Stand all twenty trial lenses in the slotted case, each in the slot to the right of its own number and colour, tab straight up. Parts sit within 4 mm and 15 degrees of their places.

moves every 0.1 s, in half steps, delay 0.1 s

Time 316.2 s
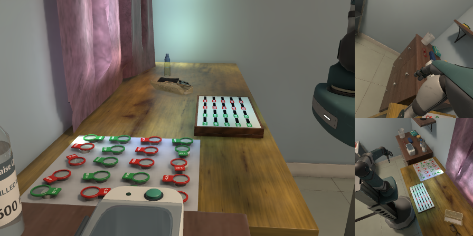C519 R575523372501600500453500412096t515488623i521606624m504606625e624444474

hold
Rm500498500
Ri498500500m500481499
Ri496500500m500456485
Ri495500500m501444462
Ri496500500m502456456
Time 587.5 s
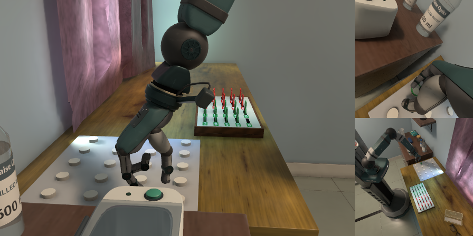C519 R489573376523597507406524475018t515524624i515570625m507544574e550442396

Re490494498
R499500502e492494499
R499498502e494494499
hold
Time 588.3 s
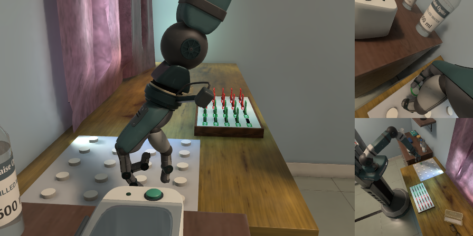C519 R489573376523597507406524475018t515524624i515570625m507544574e548440395

R502518501
R502534501
R501536503
R499530502
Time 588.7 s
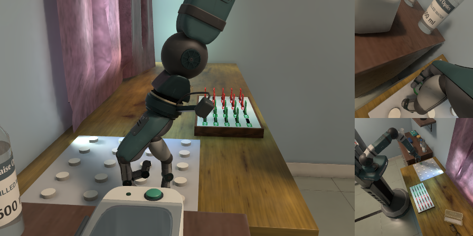C519 R489578376523597507406524475018t515524624i515570625m507544574e547443395

R494516504
R490504507
hold
R498498504
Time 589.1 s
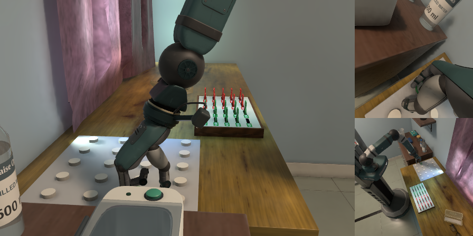C519 R488581377523597507406524475018t515524624i515570625m507544574e545447395

R502490501
R503480499499500502500
R501466503497504503500
R496458509493512506500
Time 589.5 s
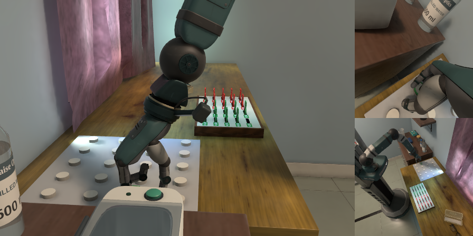C519 R488578378522597506406523476018t515524624i515570625m507544574e546445396

R483474528484532512500
R474496543473550521500
R471506546470552524500
R475506541471546522500
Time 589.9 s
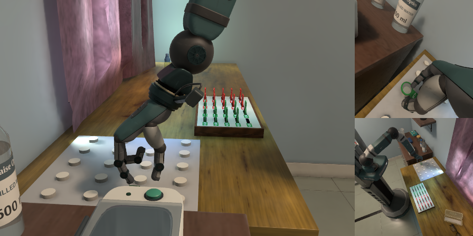C519 R483574383509599487400509501018t515524624i515570625m507544574e547441400

R483504534477534518500
R488502523484522512500
R494502513492512508500
R498502505
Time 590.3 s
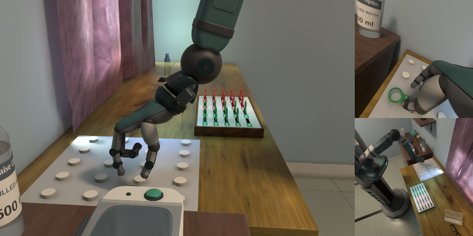C519 R479574389493596472403500523018t515524624i515570625m507544574e545443404

R499500502500500500500
hold
R500504500
R503520499497502501500
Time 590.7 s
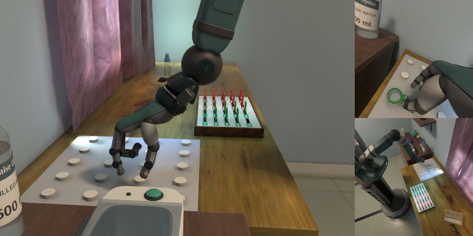C519 R479575389492596472403499524018t515524624i515570625m507544574e545444405

R504536500495506502500
R504536500
R502526501497504501500
R510514502488514503500
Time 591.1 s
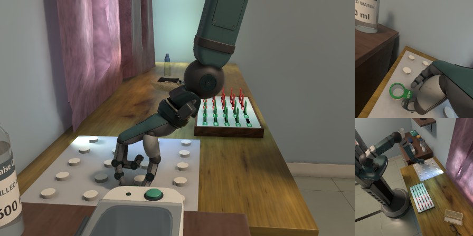C519 R479581389491595469404499526018t515524624i515570625m507544574e543449405

R519506506478524505500
R525502507474528508500
R527502503473526512500
R529502500473522512500
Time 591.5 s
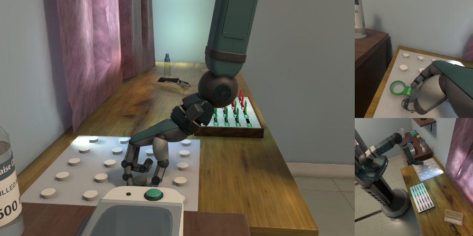C519 R483582389479588457410500543018t515524624i515570625m507544574e542452405

R530502496475520513500
R529504493476516514500
R525504489478512514500
R516504483484506511500
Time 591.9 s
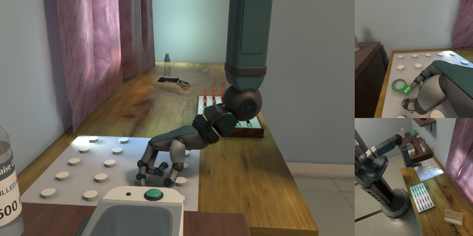C519 R489582388464576445416500555018t515524624i515570625m507544574e542456404

R510502483491502505500
R503500493
R498498504502500501500
R498492505503500499500
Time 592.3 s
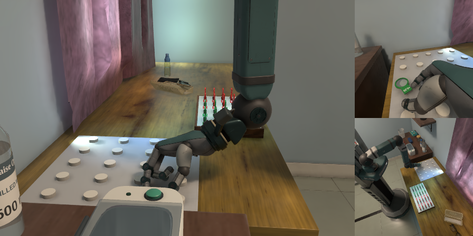C519 R490583385461571442417500556018t515524624i515570625m507544574e541459402

R499480502503500499500
R498464499506496501500
R496456498516488503500t500494500i500506500
R491470491541470507500t500491500i500509500
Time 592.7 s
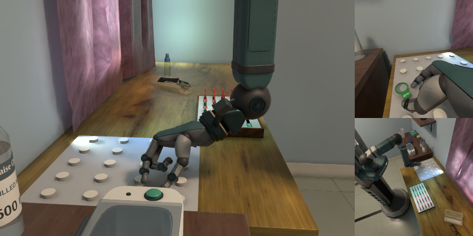C519 R490577386462574444416498554018t515524624i515570625m507544574e542455403

R486488487563452511500t500492500
R485496485569448513500
R485496485564450513500
R489498486562452512500
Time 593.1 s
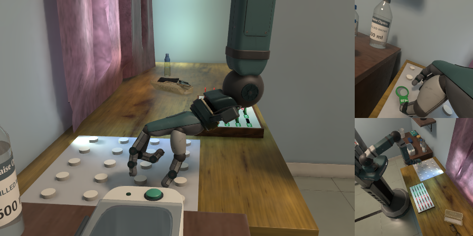C519 R487575384470591470405474516031t515515624i515578625m507544574e544449401

R491500485562450512500
R489500484562450514500
R491500485562450514500
R492500488562450514500
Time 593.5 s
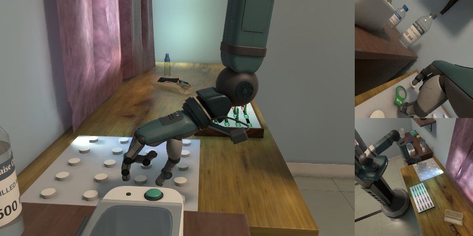C519 R485575383466594503411469467031t515515624i515579625m507544574e545447398

R492502488561452516500
R492504488563450517500
R491504490561454516500
R495504491547464512500
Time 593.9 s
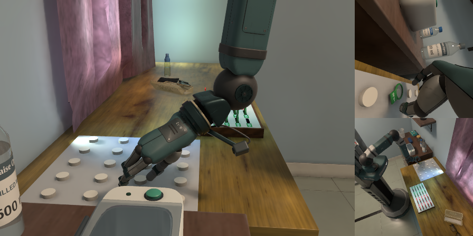C519 R482575381449581530435486426031t515515624i515579625m507544574e545448395

R498502495531474509500
R499500497517486506500
hold
hold
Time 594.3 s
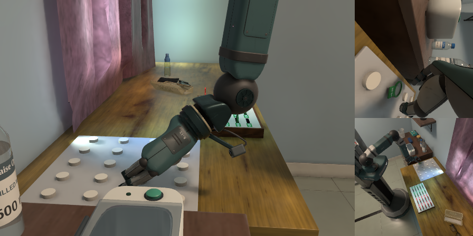C519 R481575380439570536448499414031t515515624i515579625m507544574e545449393

R503498499495504491500t500502500i500499500
R507496499491510481500t500506500i500495500m500500499
R511494496490516469500t500501500i500499500m499500500
R513490495487520459500t500505500i500496500m500500499
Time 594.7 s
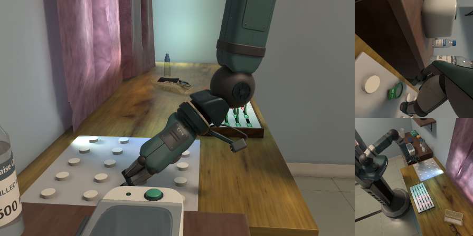C519 R483575380448577536444501417027t515518624i515576625m507544574e546447393

R514490493487524455500t500499500i500501500m499500500
R514490493488526458500t500499500
R511492494493522466500i500501500m500500501
R507498494495516476500
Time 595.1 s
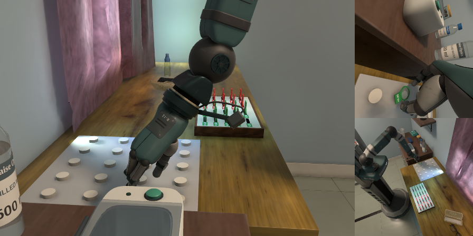C519 R487573379481592535432514428027t515518624i515576625m506544574e548440394

R503516497499508488500
R503534499
R500536500500500500500
R500530500
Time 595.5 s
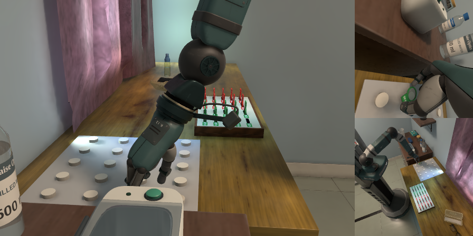C519 R488578378491593534430518431028t515518624i515576625m506544575e548442393

R498516505
R497504512501500503500
R498500510
Rt500497500i500502500
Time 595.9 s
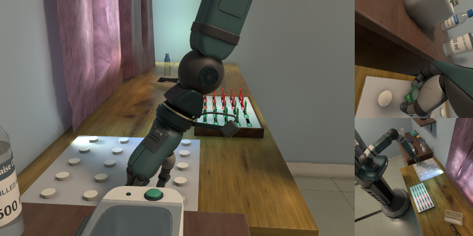C519 R487581380490593535430518431028t515517624i515576625m506544575e546446394

R501490498
R502482496501496503500t500498500i500502500
R493486501504482526500
R483494508510468551500
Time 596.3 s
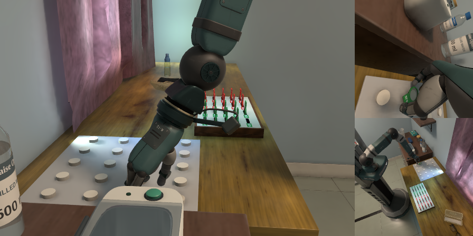C519 R487579379485592535431516429031t515515624i515578625m506544575e547444394

R482508512516464562500
R483520510519470561500
R490526507513482539500
R497522503
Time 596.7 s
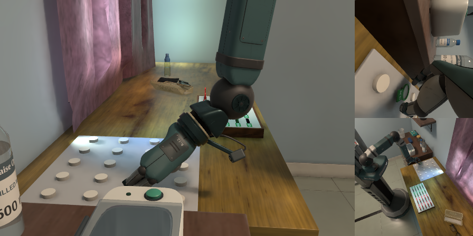C519 R482581381442572537446500416031t515515624i515578625m506544575e545452393

R503512499494504493500
R508500497487512479500
R504494502477526468500
R497494507468540459500
